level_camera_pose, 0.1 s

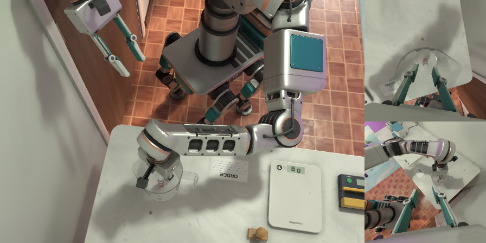R -118 708 473, 45 82 -36, -62 -1 -79, 45. L -54 1014 281, -3 100 -3, -78 0 63, 44. Camera 1146, 1 91 41, 100 -1 0
R471677368545582464438499421045 L486753320497600497422500563044

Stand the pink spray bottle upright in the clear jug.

L486738320498600497423500563044
